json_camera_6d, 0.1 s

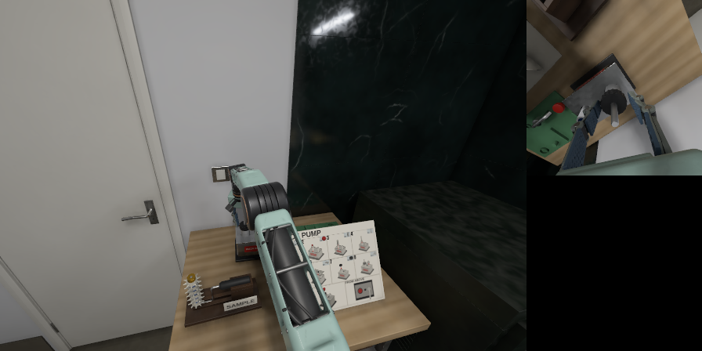R -87 223 906, 4 83 56, -98 -9 20, 62. Base. Camera 754, 0 -90 -43
{"arm": {"position": [-0.087, 0.223, 0.906], "rotation": [-0.210, 0.552, -0.807, -0.977, -0.086, 0.196], "gripper": 0.062}, "base": [0.000, 0.000, 0.000]}

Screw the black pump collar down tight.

{"arm": {"position": [-0.087, 0.223, 0.907], "rotation": [-0.134, 0.508, -0.851, -0.991, -0.060, 0.121], "gripper": 0.062}, "base": [0.000, 0.000, 0.000]}
